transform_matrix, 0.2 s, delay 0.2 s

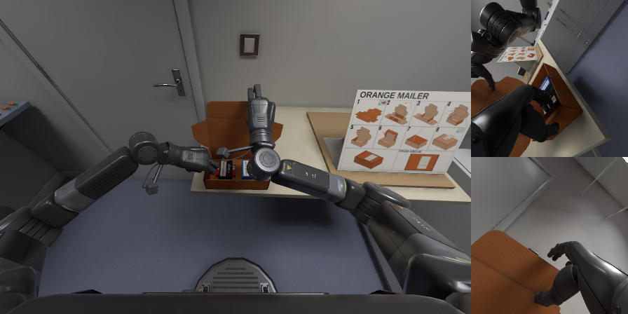R 542 -52 1139, 93 0 -37, 37 0 93, 78, tips 15 0 124, 23 93 125, 6 93 126, -10 41 66, -21 39 60. L 418 109 956, 37 -11 -92, 5 99 -10, 30, tips 15 -25 124, 24 -69 125, 6 -69 126, -10 -40 66, -21 -39 60. Base. Camera 72 1 1446, 64 0 -77, 0 -100 0
right matrix: 0.001 0.375 0.927 0.542 1.000 -0.003 0.000 -0.052 0.002 0.927 -0.375 1.139; gripper: 0.078; thumb: 0.015 0.000 0.124; index: 0.023 0.093 0.125; middle: 0.006 0.093 0.126; ring: -0.010 0.041 0.066; little: -0.021 0.039 0.060
left matrix: -0.927 0.047 0.371 0.418 0.005 0.994 -0.111 0.109 -0.374 -0.101 -0.922 0.956; gripper: 0.030; thumb: 0.015 -0.025 0.124; index: 0.024 -0.069 0.125; middle: 0.006 -0.069 0.126; ring: -0.010 -0.040 0.066; little: -0.021 -0.039 0.060
base: 0.000 0.000 0.000

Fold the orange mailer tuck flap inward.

right matrix: 0.001 0.374 0.928 0.543 1.000 -0.002 0.000 -0.052 0.002 0.928 -0.374 1.139; gripper: 0.077; ring: -0.010 0.041 0.065
left matrix: -0.927 0.045 0.372 0.427 0.003 0.994 -0.113 0.109 -0.375 -0.104 -0.921 0.936; gripper: 0.029; thumb: 0.015 -0.025 0.125
